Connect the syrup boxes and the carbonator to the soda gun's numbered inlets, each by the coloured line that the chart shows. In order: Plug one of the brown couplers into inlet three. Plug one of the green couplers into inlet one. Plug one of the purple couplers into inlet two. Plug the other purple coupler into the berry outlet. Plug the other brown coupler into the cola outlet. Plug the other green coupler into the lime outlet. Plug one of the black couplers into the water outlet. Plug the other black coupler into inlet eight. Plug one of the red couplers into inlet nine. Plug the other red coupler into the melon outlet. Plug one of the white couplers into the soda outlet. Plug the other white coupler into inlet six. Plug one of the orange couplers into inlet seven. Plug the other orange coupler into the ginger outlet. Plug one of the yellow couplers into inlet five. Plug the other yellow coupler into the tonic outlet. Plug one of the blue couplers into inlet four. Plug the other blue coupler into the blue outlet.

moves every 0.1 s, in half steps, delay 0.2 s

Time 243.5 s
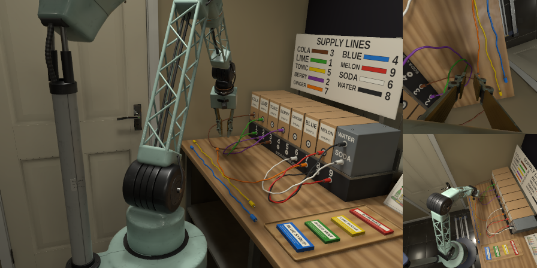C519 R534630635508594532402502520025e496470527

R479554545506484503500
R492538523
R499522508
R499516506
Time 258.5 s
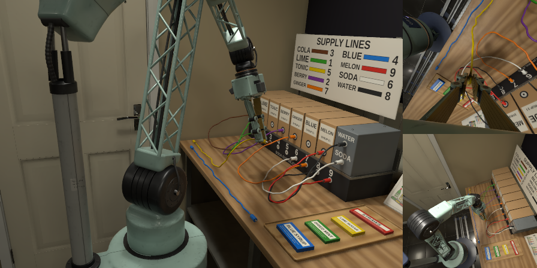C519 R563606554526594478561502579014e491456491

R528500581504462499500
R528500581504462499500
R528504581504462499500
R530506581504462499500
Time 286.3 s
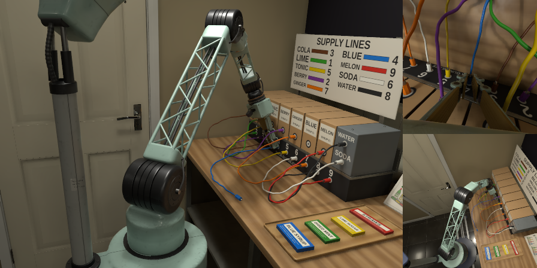C519 R599647641540591488469526592014e522503564

R498500498
hold
R500500500
R502498500500500502510
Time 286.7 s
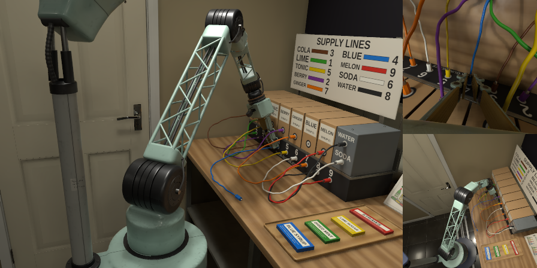C519 R599647641541591489469525592014e522503563

hold
hold
hold
hold
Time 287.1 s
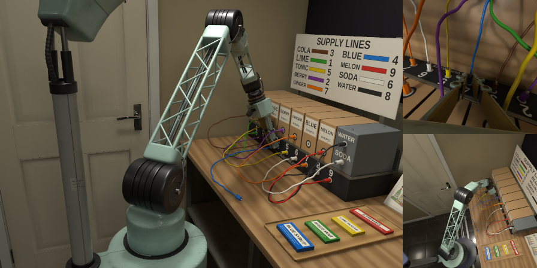C519 R599647641540591488469526592017e522503564

hold
R488480502
R473456504
R459430504
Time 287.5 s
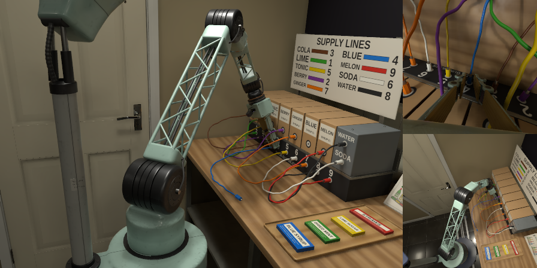C519 R599646641540591488469526592025e522503564

R451418505
R444410508
R445410506498502502500
R443422487498508502500
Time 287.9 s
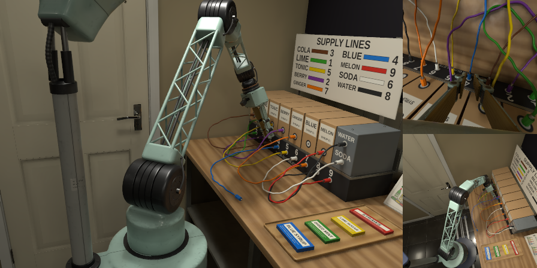C519 R589630642541591489469525592025e515496559

R441438463500516500500
R448472431502524498500
R457506409504530501500
R463522399504532501500
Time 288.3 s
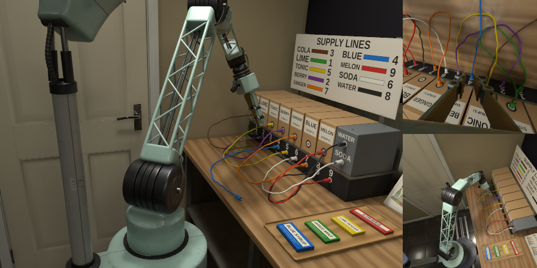C519 R576615637541591487476524594025e506486551

R465522398504532501500
R463522399504534501500
R463522397504534501500
R463524399504534503500
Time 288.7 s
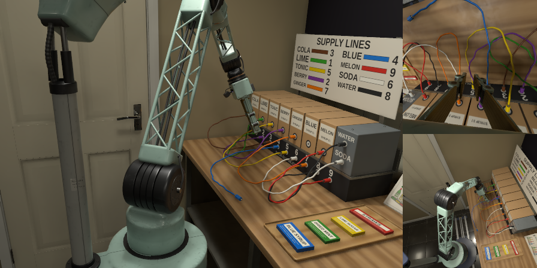C519 R568619616539591484499518598025e501477539

R463522399504534503500
R463524399504534503500
R461522397502534500500
R463522397502534500500
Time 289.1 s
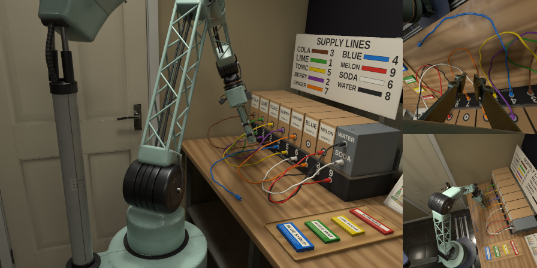C519 R560624594535591480523512597025e497471528

R463522397504534503500
R465522398504534503500
R463524397504534501500
R463524399504534501500
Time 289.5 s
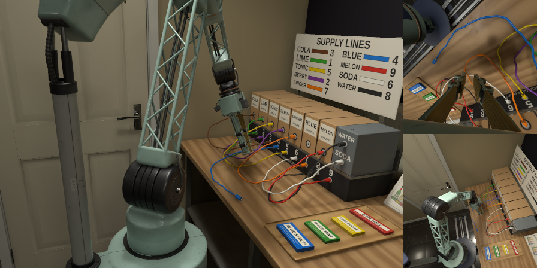C519 R552629571531592477546507589025e495465518

R463522399504532501500
R463522399504532503500
R463524399504532503500
R471534409502530500500
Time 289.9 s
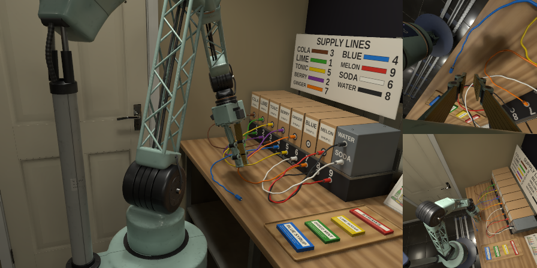C519 R543634549526593475566502575025e492461508

R479542422502526500500
R491542450
R500534476
R503524492498502502500
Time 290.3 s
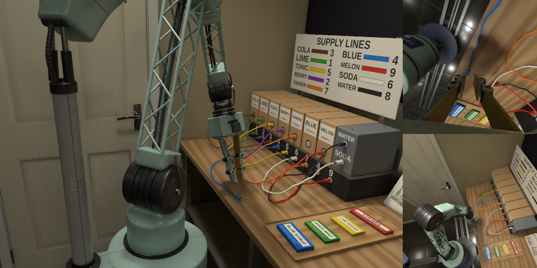C519 R538642530522594474579499561025e492459502

R505514497
R502506498
hold
hold
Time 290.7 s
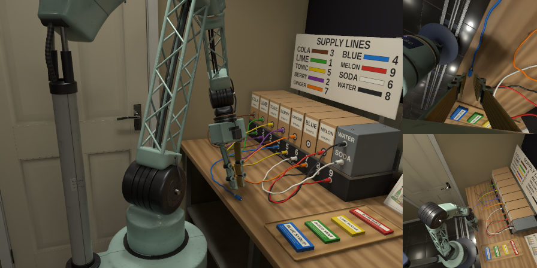C519 R538647528521594473580500560025e496461506

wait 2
R500520500500508500500
R502538502500514500500
R503546505498510500500
R500538500500504500500
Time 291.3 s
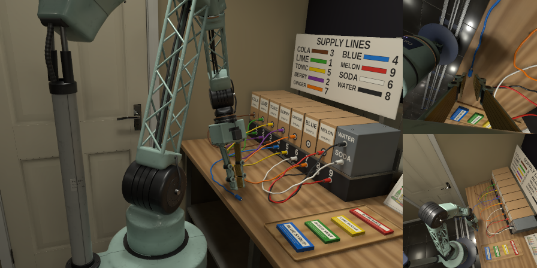C519 R538648528520594473581500558025e498462508

R500526500
R500512498
R500504500
R500502500500500500500
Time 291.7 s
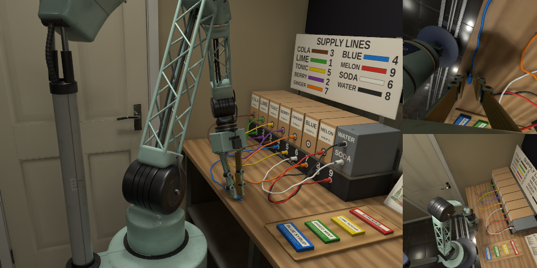C519 R539657529518594471584500554025e503467518

hold
R500502500500500500490
R500502500500500500490
R500502500500500500490
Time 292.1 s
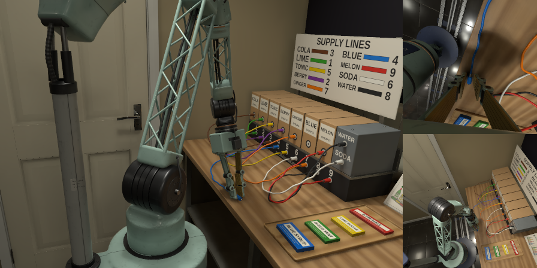C519 R539657529519594471584500554025e503467518

R500502500500500500484
hold
hold
hold
